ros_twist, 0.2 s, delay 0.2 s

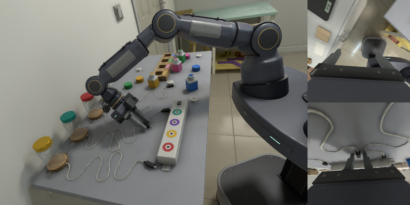R 537 -170 847, -54 35 -77, -55 -84 0, 26. L 334 338 1073, 0 0 -100, 0 -100 0, 110. Base. Camera 542 347 1296, -9 -81 -58, -95 24 -19

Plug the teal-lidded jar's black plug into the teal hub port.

right_twist: {linear: {x: 0.001, y: 0.001, z: 0.000}, angular: {x: 0.00, y: 0.00, z: 0.00}}
right_gripper: {position: 0.000}
left_twist: {linear: {x: 0.000, y: 0.000, z: 0.000}, angular: {x: 0.00, y: 0.00, z: 0.00}}
left_gripper: {position: 0.110}
cmd_vel: {linear: {x: 0.000, y: 0.000}, angular: {z: 0.00}}
